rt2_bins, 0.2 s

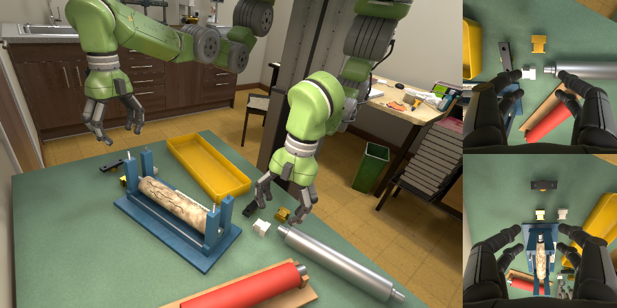R 663 -190 1026, 0 9 -100, -100 -1 0, 59, tips 19 -38 147, 18 38 147, -18 37 147, -18 -38 147. L 543 209 948, 6 0 -100, -1 100 0, 57, tips 19 37 147, 18 -37 146, -18 -36 146, -18 36 147. Base. Camera 955 312 1336, -72 -43 -54, -57 81 11

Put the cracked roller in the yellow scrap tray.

0 128 161 136 124 128 128 134 128 128 128 128 128 128 128 128 128 128 128 128 160 130 147 128 132 128 140 128 128 128 128 128 128 128 128 128 128 128 128 128 128 128
